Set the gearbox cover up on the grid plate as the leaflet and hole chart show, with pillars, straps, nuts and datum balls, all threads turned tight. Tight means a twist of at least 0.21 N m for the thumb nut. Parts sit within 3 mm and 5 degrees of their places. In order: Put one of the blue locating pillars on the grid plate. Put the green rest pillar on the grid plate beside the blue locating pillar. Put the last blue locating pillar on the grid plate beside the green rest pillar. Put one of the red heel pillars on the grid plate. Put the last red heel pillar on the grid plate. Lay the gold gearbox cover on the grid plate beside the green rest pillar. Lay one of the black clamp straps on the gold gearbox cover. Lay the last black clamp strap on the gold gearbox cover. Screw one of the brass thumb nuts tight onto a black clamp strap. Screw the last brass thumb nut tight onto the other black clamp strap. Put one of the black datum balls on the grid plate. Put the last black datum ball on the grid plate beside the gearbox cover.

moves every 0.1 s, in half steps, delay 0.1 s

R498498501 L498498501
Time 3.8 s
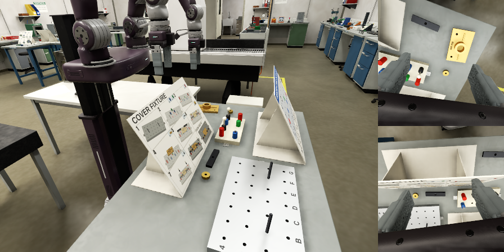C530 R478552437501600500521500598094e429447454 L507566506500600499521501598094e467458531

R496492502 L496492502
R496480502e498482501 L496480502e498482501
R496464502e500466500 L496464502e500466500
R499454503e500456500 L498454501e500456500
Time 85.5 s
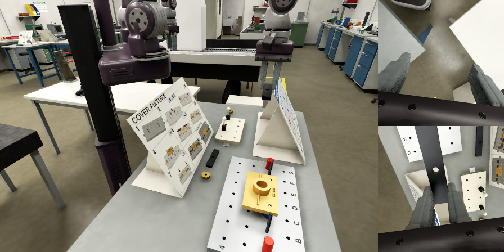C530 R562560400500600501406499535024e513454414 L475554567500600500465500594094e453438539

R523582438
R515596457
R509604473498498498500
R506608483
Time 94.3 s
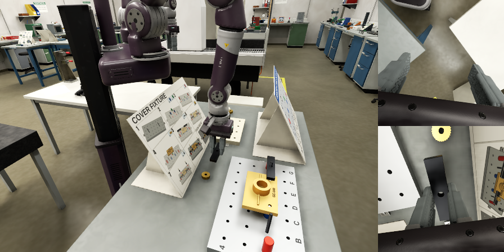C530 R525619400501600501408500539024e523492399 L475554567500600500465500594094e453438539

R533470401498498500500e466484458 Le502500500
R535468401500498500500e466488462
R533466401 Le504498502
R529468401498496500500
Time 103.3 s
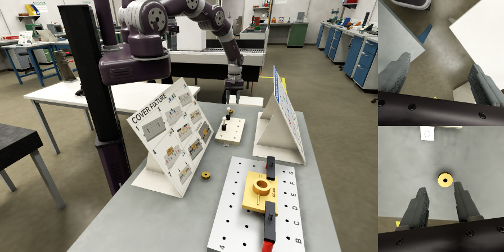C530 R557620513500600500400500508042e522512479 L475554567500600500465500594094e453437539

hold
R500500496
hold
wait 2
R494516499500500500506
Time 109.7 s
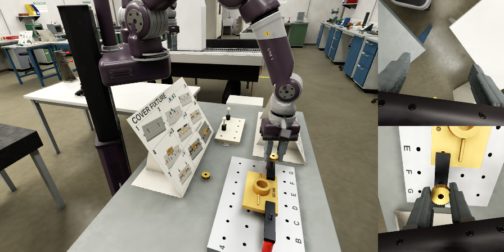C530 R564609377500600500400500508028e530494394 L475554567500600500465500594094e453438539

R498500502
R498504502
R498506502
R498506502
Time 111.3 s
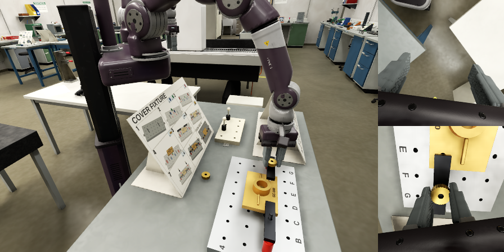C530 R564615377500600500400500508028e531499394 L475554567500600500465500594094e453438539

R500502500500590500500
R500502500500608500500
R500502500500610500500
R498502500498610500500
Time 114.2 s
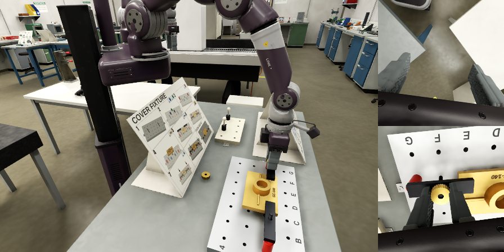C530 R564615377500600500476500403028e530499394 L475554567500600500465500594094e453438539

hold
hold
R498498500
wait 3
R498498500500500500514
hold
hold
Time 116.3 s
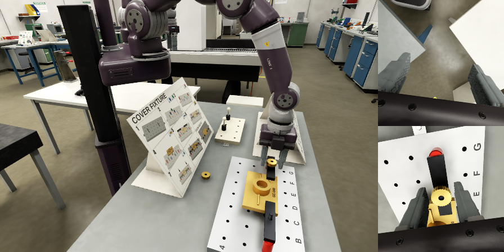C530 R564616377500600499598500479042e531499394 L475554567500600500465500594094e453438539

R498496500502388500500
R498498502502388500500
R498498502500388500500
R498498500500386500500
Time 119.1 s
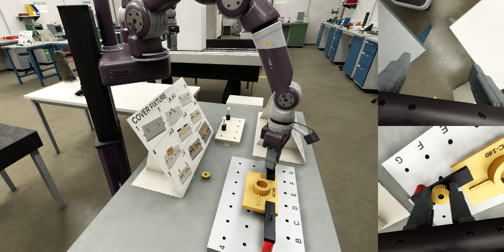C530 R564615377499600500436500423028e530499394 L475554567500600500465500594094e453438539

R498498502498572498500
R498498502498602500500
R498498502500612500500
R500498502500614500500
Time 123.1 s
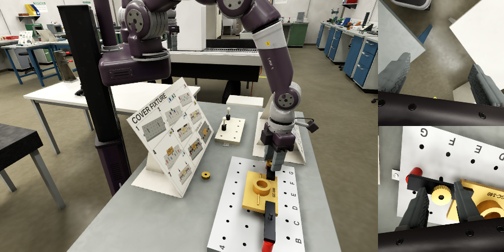C530 R565615377499600500521500402042e531499394 L475554567500600500465500594094e453438539

R496498500502388498500
R498496500502388500500e494504501 Le502500500
R498496500500388500500
R498498500500388500500
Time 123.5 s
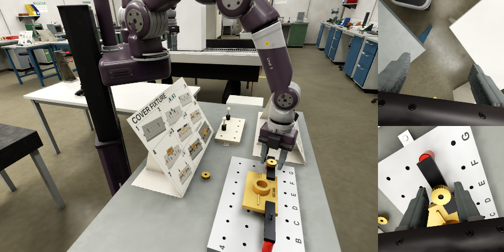C530 R565615377500600500587500450042e530499394 L475554567500600500465500594094e453437539

R496500502502388500500
R498498502502386500500
R498498500500388500500
R498498500500388500500
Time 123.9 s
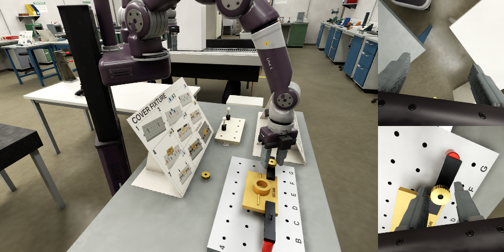C530 R564615377500600500595500531042e530499394 L475554567500600500465500594094e453437539

R498498502500388500500
R498498502500388500500
R498498500502388500500
R498498500502388500500
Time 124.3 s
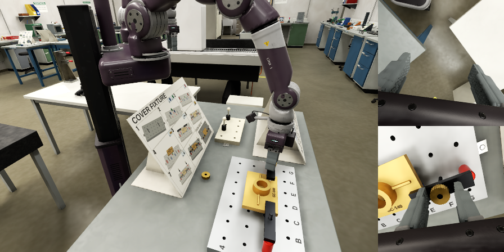C530 R564615377500600500542500591042e530499394 L475554567500600500465500594094e453437539

R498498500500388500500
R498496500500388500500
R498496500500388500500
R496498500500388500500
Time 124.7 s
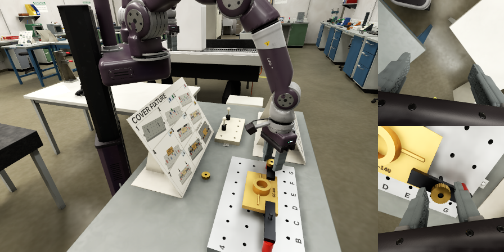C530 R565615377500600500461500592042e531499394 L475554567500600500465500594094e453437539

R498498502500388500500
R498498502502388500500
R498498500502388500500
R498498500500388498500
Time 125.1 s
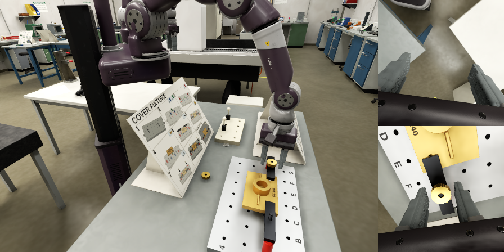C530 R564615377499600500406499533042e531499394 L475554567500600500465500594094e453437539

R498498500500388498500
R498498500500388500500
R498498500500386500500
R498498502502398500500
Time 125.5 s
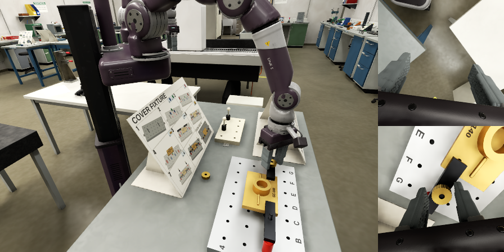C530 R565615377500600500412500452042e531499394 L475554567500600500465500594094e453437539

R496498502502440500500
R496498500500478500500
hold
hold
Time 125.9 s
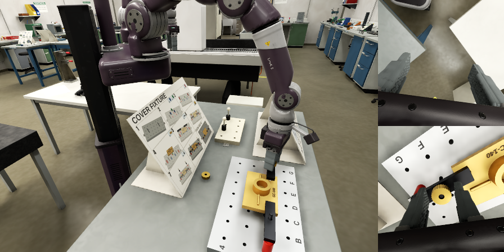C530 R564615377499600500437500423042e531499393 L475554567500600500465500594094e453437539

R498496502500502498460
R498496502500502498460
R500498502500500500471
hold
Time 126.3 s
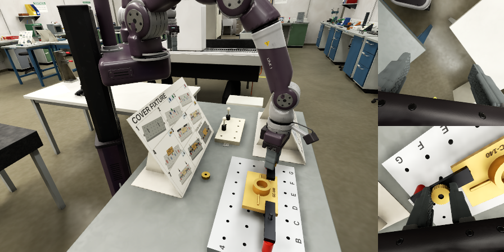C530 R564615377500600500436500423028e531499393 L475554567500600500465500594094e453437539

R500498502500510500500
R500498502500552500500
R500498502498592500500
R500498502498610500500
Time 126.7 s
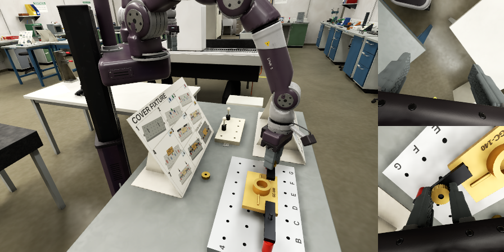C530 R564615377500600500419500441028e531499393 L475554567500600500465500594094e453437539

R500498502498612500500e496502502
R500498502500614500500
R500498502500614500500
R500498502500614500500
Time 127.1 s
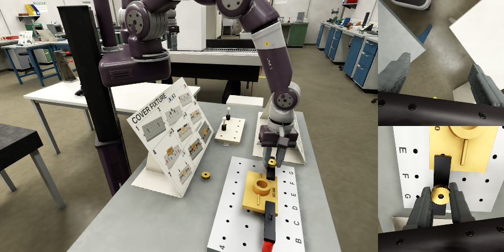C530 R564615377500600500402500519028e530499394 L475554567500600500465500594094e453438538

R500498502498614500500
R500498502498614500500
R500498502500614500500
R500498502500614498500
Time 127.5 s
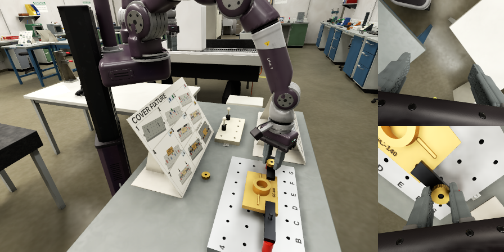C530 R564615377500600500448500585028e531499394 L475554567500600500465500594094e453438538

R500498502498614500500
R498498502498614500500
R498498502498614498500
R498498502498614498500
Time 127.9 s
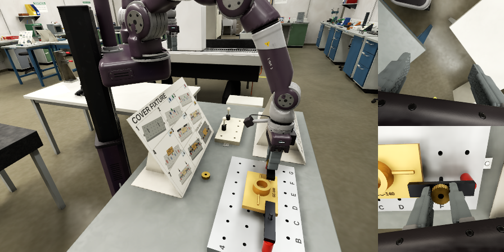C530 R564615377500600500529500596028e531499394 L475554567500600500465500594094e453438538

R498498502500612500500
R500498502500612500500
R500498502498612500500
R500498502498614500500
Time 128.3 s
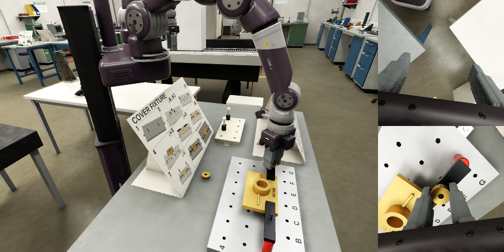C530 R564615377500600500590500543028e531499393 L475554567500600500465500594094e453438538

R500498502498612500500
R500498502500612500500
R500498502500612500500
R500498502500614500500
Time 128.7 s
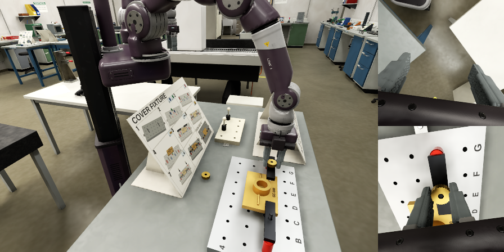C530 R564615377500600500593500462028e531499393 L475554567500600500465500594094e453438538

R500498502498614500500
R500498502498612500500
R500498502500612500500
R500498502500612500500
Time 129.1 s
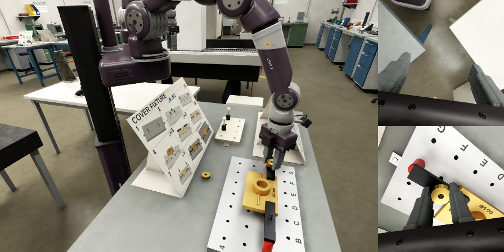C530 R564615377500600500534500406028e531499393 L475554567500600500465500594094e453438538

R500498502498602500500
R500498502498562500500
R500498502498522500500
hold
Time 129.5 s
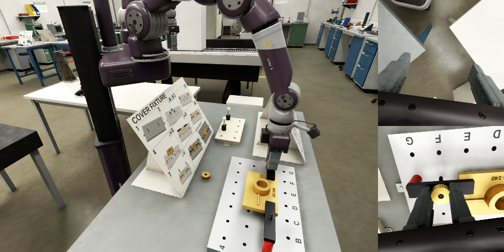C530 R564616377500600500476500403028e531499393 L475554567500600500465500594094e453438538

hold
R500498502500498498514
hold
R500498502500500500500
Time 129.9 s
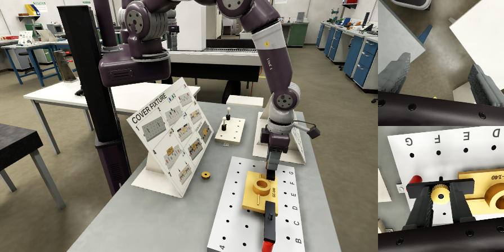C530 R564616377500600500476500403042e531499393 L475554567500600500465500594094e453438538

hold
R498498500500490500500
R498498500500448500500
R498498500500408500500
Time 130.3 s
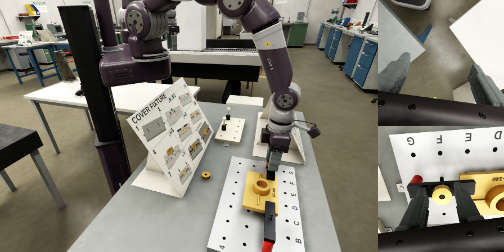C530 R564616377500600500483500401042e531499393 L475554567500600500465500594094e453438538

R498496500500390498500
R496496500502388498500
R496498500502388500500
R498498502500388500500
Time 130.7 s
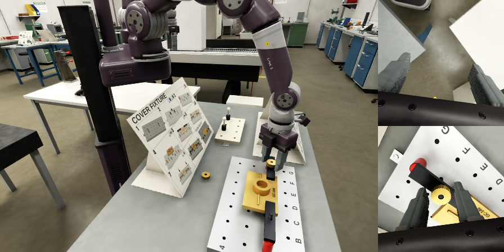C530 R564615377500600500559500419042e531499393 L475554567500600500465500594094e453438538

R498498502500388500500e496504504 Le500498500
R498498500500388500500
R498498500502388500500
R498498500502388500500
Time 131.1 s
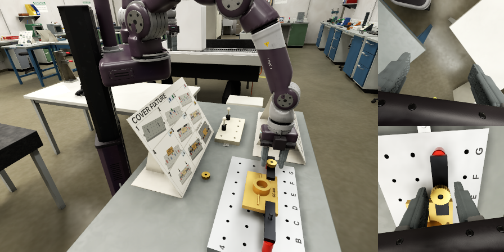C530 R564615377500600500599500489042e530499394 L475554567500600500465500594094e453438538

R498498500500388500500
R498498502500388500500
R498496502502388500500
R496496500502386500500
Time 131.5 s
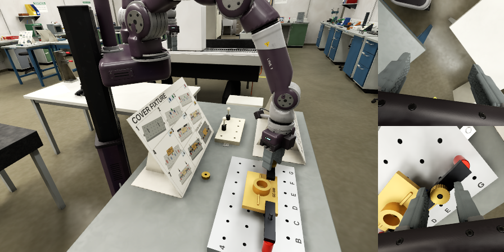C530 R565615377500600500575500566042e531499394 L475554567500600500465500594094e453438539

R496498500500386500500
R498498500500388500500
R498498502500390500500
R498498502502388500500
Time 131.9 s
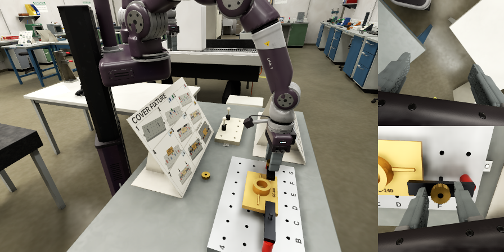C530 R564615377500600500501500600042e531499394 L475554567500600500465500594094e453438539

R498498500502388500500
R498498500500388500500
R498496500500388498500
R498496500500386498500
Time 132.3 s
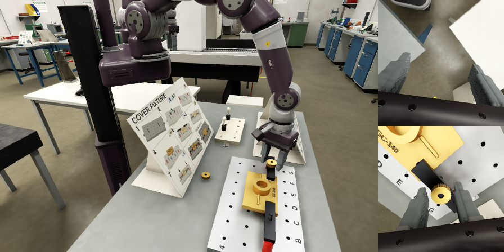C530 R564615377500600500427500568042e531499394 L475554567500600500465500594094e453438539

R498498500500388500500
R498498502500388500500
R498498500500388500500
R498496500500388500500
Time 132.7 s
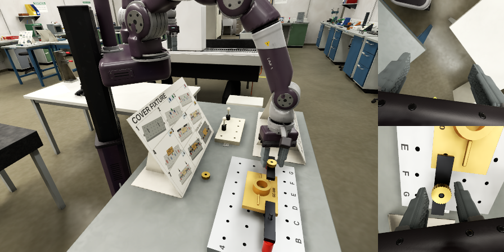C530 R564615377500600500400500492042e531499394 L475554567500600500465500594094e453438539

R498498500502388500500
R498498502502398500500e494504501 Le500498500
R496498502500440500500
R498496500500478498500
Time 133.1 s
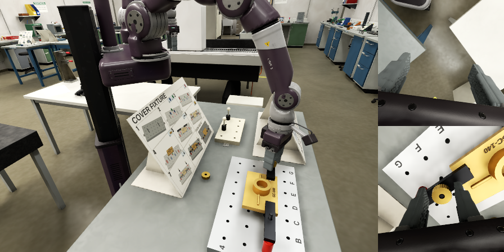C530 R564615377500600500433500426042e531499394 L475554567500600500465500594094e453438539

R498498500
hold
R498498500500502500460
R498498502500502500460
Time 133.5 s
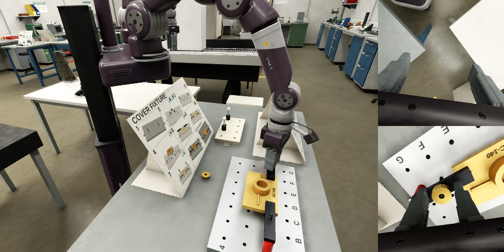C530 R564615377500600500436500423042e530499394 L475554567500600500465500594094e453438539

R498498502500500500462
R498498502500500500500
R498498502500510500500
R498498502500552500500
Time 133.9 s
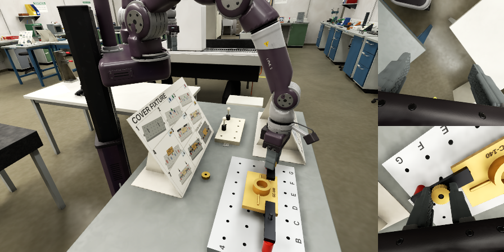C530 R564615377500600500436500424028e530499394 L475554567500600500465500594094e453438539

R498498502498592500500
R498498502498610500500
R498498504500612500500
R500498504500612500500
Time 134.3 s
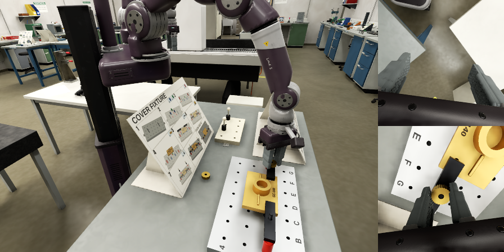C530 R564615377500600500402500479028e530499394 L475554567500600500465500594094e453438539

R500498504500614500500
R500498502500614500500
R500498502500614500500
R500498502500614500500
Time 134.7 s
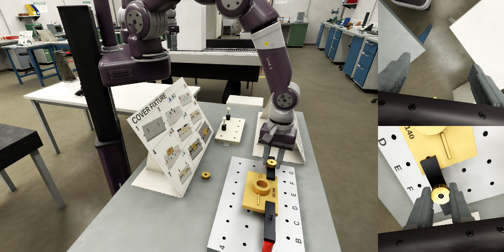C530 R564615377500600500418500557028e530499394 L475554567500600500465500594094e453438539

R500498502500614500500
R500498502500614500500
R500498502498614500500
R500498502498614500500
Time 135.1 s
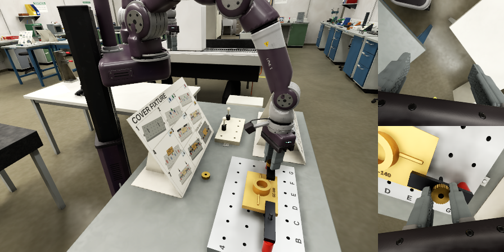C530 R564615377500600500488500599028e530499394 L475554567500600500465500594094e453438539

R500498502500612500500
R500498502500612500500
R500498502498614500500
R500498502498614500500
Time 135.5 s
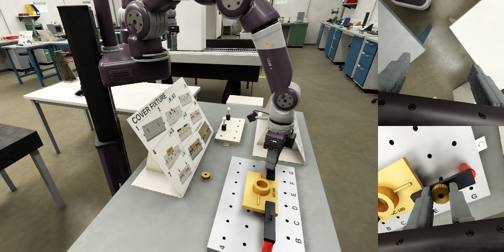C530 R564615377500600500565500576028e531499394 L475554567500600500465500594094e453438539

R500498502498614500500
R500498502498614500500
R500498502498614500500
R500498502498614500500
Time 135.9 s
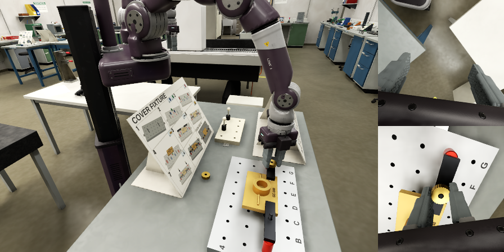C530 R564615377500600500600500503028e531499394 L475554567500600500465500594094e453438539

R500498502498612500500
R500498502500614500500
R500498502500614500500
R500498502498612500500
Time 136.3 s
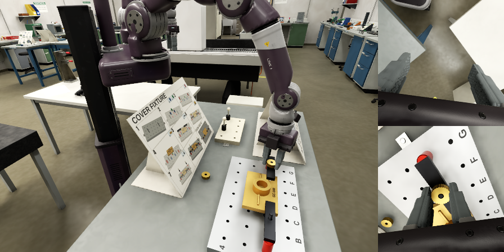C530 R564615377500600500569500428028e531499394 L475554567500600500465500594094e453438539

R500498502498614500500
R500498502498614500500
R500498502498602500500
R500498502498562500500
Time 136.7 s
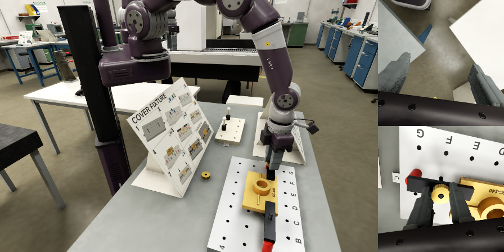C530 R564615377500600500494500400028e531499393 L475554567500600500465500594094e453438539

R500498502498524498500
hold
hold
R500498502500500500514
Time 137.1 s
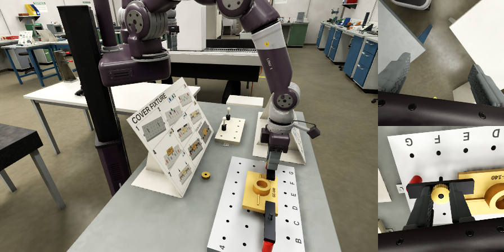C530 R564615377500600500476500403028e531499394 L475554567500600500465500594094e453438539

hold
hold
hold
R498498500500490500500
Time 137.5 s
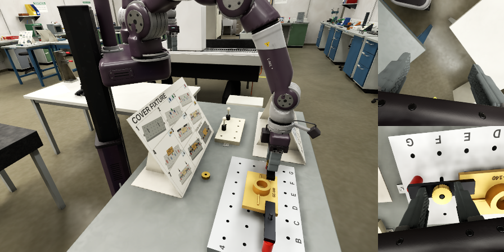C530 R565616377500600500476500403042e531499394 L475554567500600500465500594094e453438539

R496498500500450500500
R496498500500410500500
R498498500500392500500
R498498500502388500500
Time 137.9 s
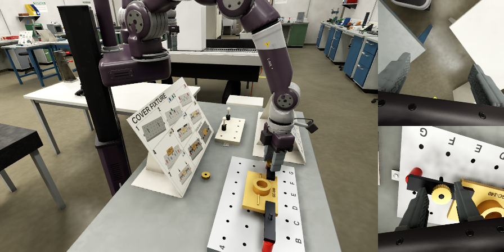C530 R564616377500600500520500402042e531499394 L475554567500600500465500594094e453438539

R498498502502388500500
R498498502502388498500
R498496500502388498500
R496496500500388500500
